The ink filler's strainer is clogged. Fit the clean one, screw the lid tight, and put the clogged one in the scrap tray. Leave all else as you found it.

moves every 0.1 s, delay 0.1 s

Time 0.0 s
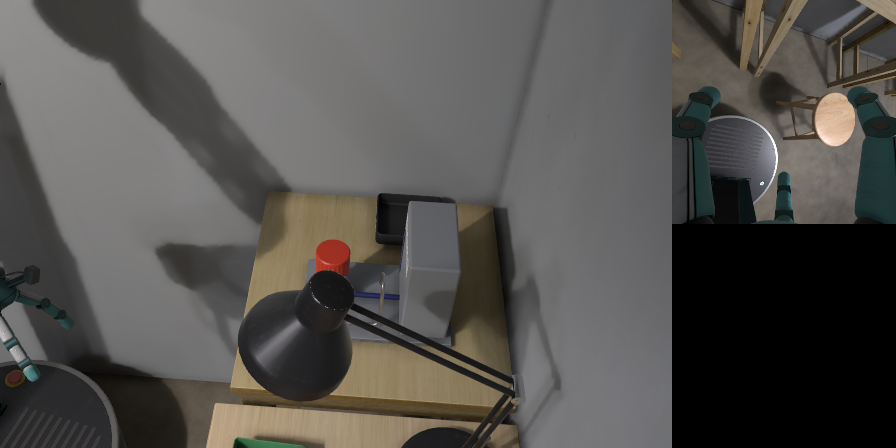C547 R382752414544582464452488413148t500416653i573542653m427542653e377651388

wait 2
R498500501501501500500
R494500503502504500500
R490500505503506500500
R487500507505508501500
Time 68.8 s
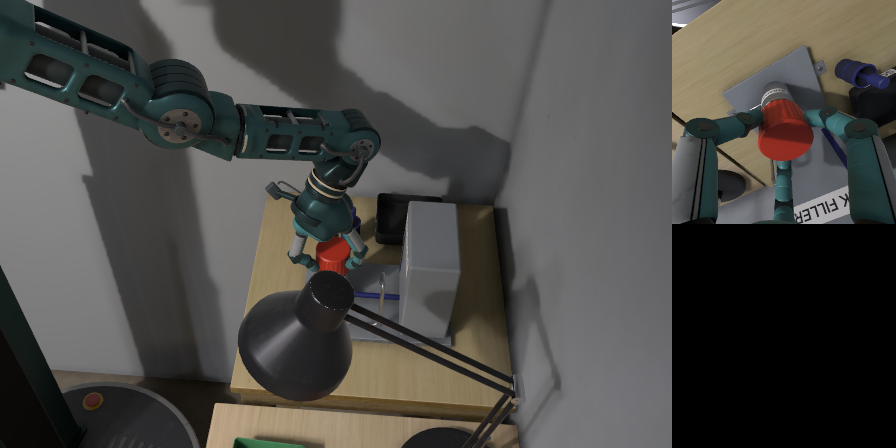C547 R505726447518598505594482529051t500466651i529517651m471516651e453640432

R499501502501551500500i462476476
R499501502500551500500i462476476
R500501502500551500500i462476476
R500501501501551500500i462476476
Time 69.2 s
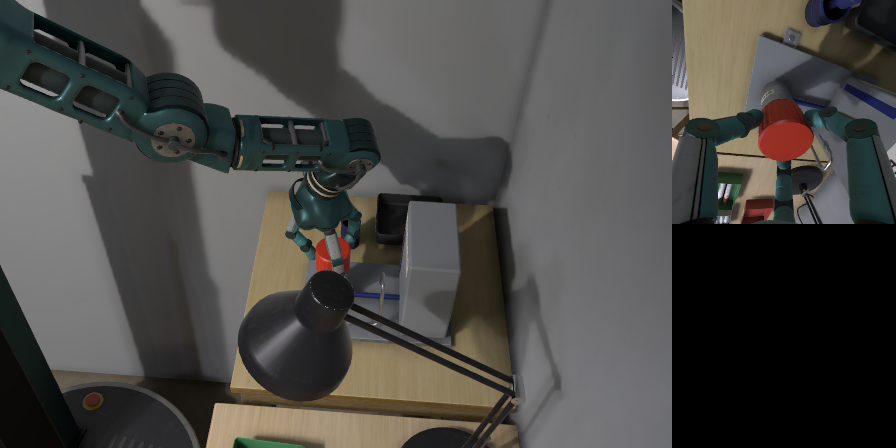C547 R505726447516598491587482455051t500466651i529517651m471517651e451644429

R500501501501551500500i462476476
R500501501500551500500i462476476
R500501501500551500500i462476476
R500501501500551499500i462476476
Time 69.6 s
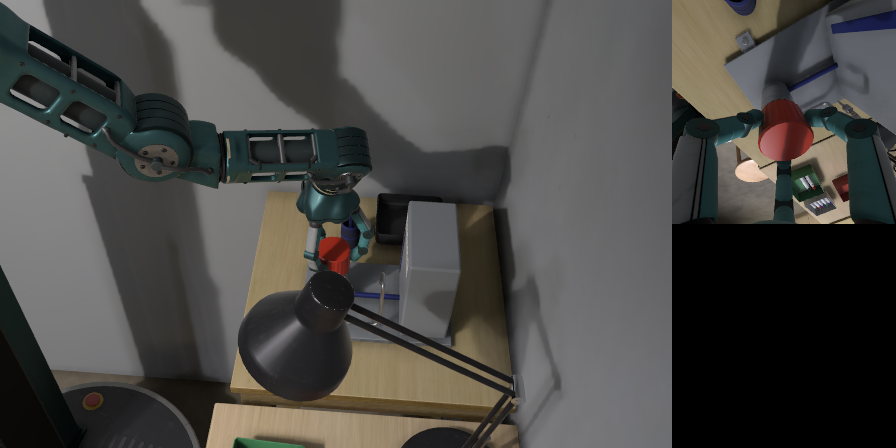C547 R505726447505598483531482407051t500466651i529517651m471516651e445650426

R500501501500551499500i462476476
R500501500500551499500i462476476
R500501500500551500500i462476476
R500501500500551500500i462476476
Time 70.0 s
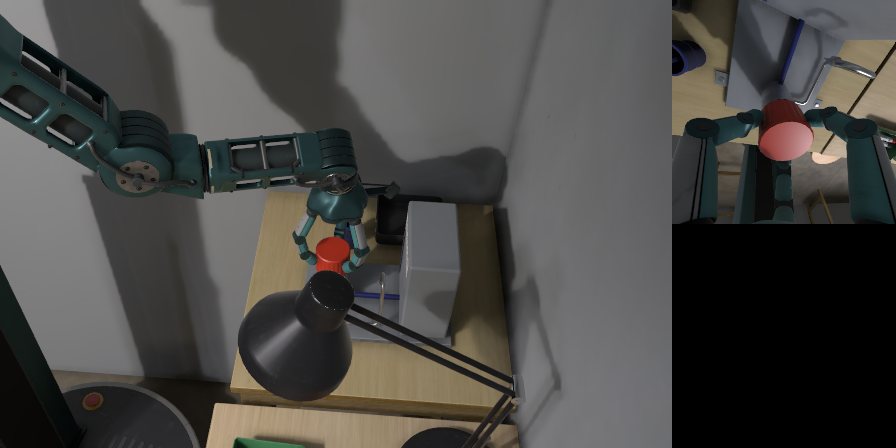C547 R505726447491598484456482412051t500466651i529517651m472516651e439655425

R500501500500549499500i462476476
R500501500500540499500i462476476
R500501501500529499500i462476476
R500501501499516500500i462476476
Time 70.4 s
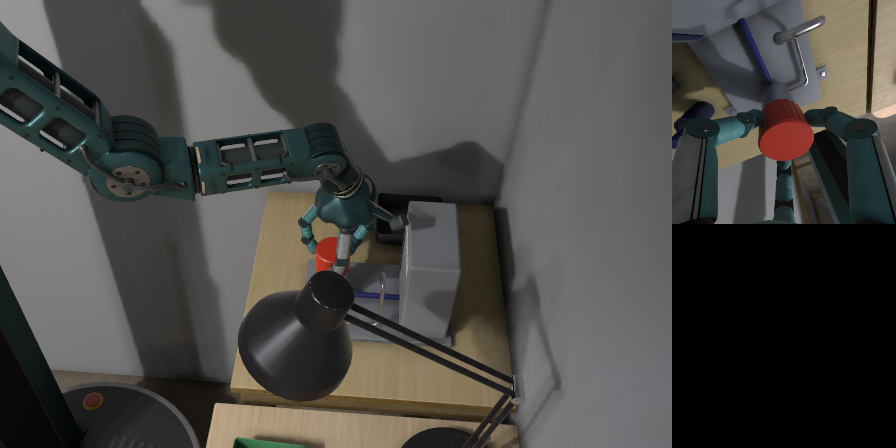C547 R505727447485598491416482449051t500466651i529517651m472516651e436656426

Ri462476476
Ri462476476m538478477
Ri462476476
Rt500525490i470481485m530483485
R499500500499499501500t500509498i489493497m511494497
R499498500498499502500t500499500i500500501m500500501
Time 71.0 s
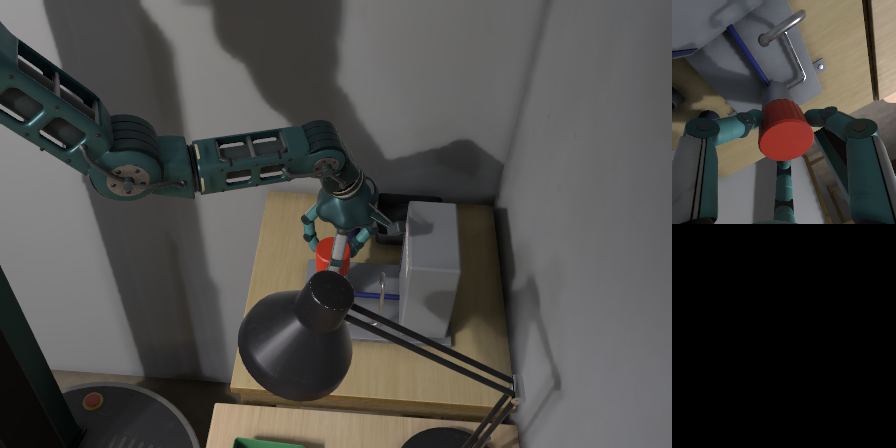C547 R505726447484598492412482457051t500465652i530517651m472516651e437656426

R499499500499499502500t500499500i501500500m499500500
R499500500499496501500t500499499i501500499m499501499
R499499499499488500500t500499499i500500499m498501499
R499499500500477500500t500496500i502501500m495503500
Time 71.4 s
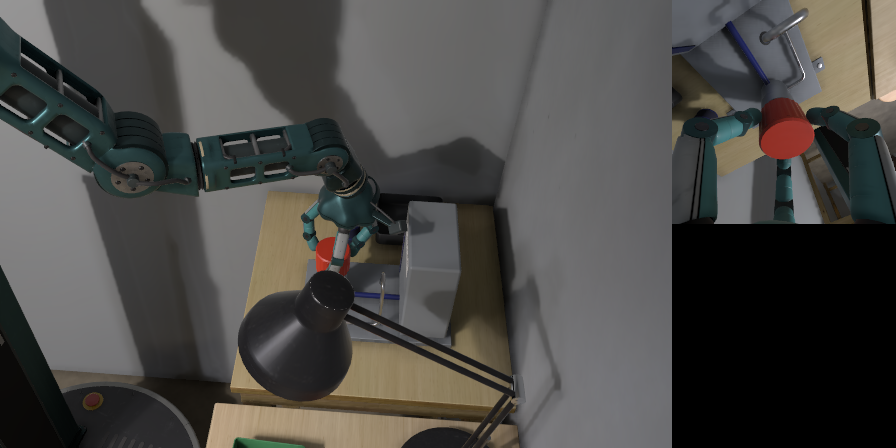C547 R505726447482598490414479453057t500462652i532519652m470517652e437655427

R500500500500464500500t500495501i504502501
R500500500500454500500i504502501m496502501
R500500500500450500500t500499500
R500500499500449500500i501500500m498501500
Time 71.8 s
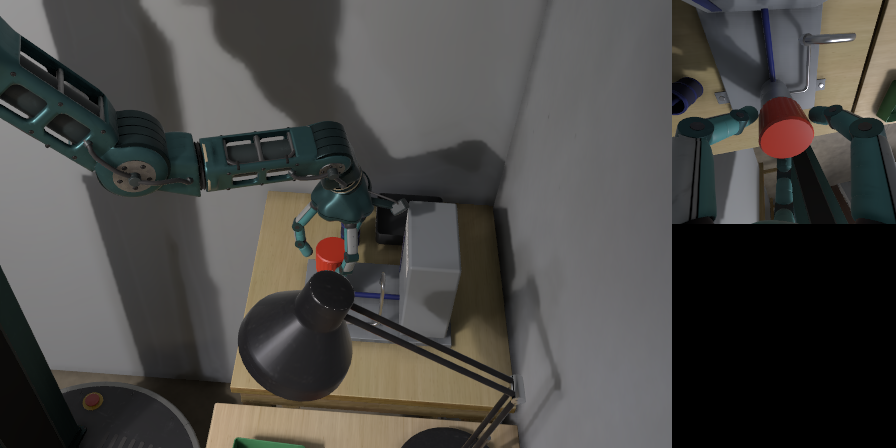C547 R505726447490598482454479413066t500458652i536521653m465520652e440654426

R500500499500449500500t500501500
R499499500500449500500
R499499500500448500500
R500500499500449500500
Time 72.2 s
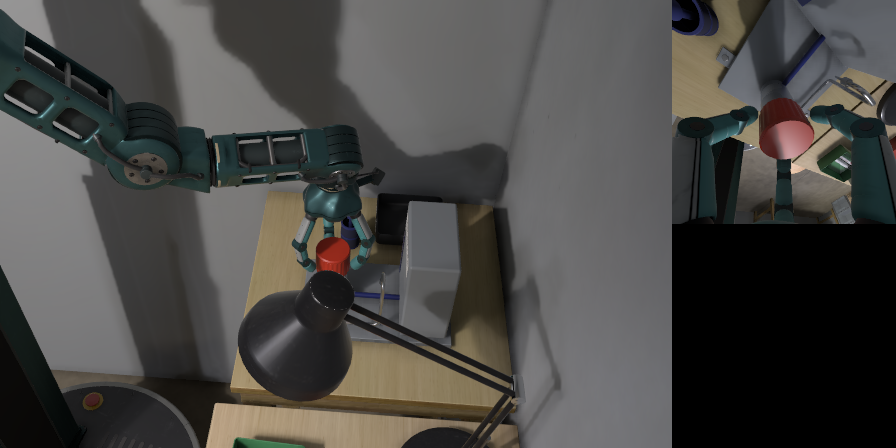C547 R505726447506598480528479406067t500459652i536521653m464521652e444650427

R500500499500449500500
R500500499500449500500
R500500499500449500500
R500500500500449500500
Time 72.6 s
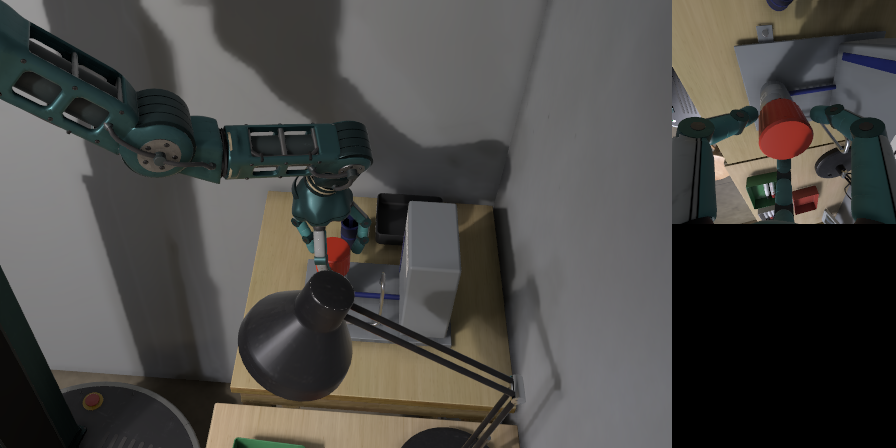C547 R505726447519598490586479454067t500459652i536521653m464521652e449646429

R500499500500449500500
R500500500499449500500
R500500500499449500500
R500500499500449501500
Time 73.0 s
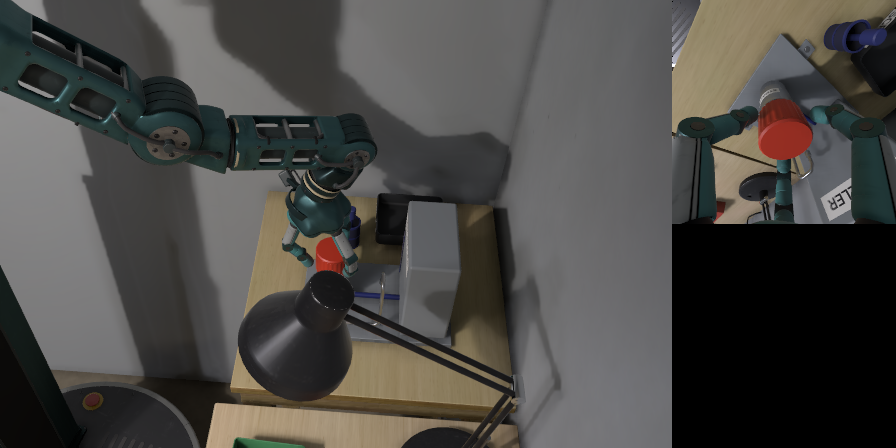C547 R505726447521598506594479527067t500459652i536521653m464521652e450644431

R500500499500449501500
R501500500500449500500
R500500500500449500500
R501499500500449500500
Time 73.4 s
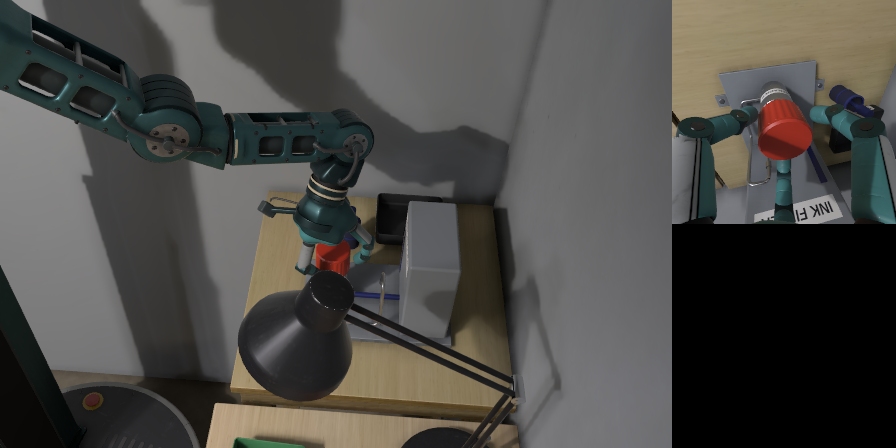C547 R505726447512598517556479580067t500459652i536521653m464521652e448645432

R500500501500449499500
R500500501500451499500
R500500500499460500500
R500500500499471500500
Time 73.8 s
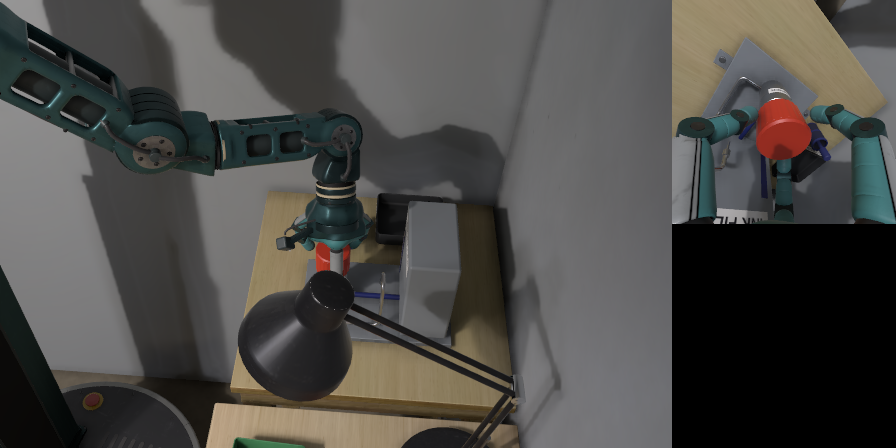C547 R505726447497598521484479596067t500459652i536521653m464521652e443650431

R500500500500485500500
hold
hold
hold
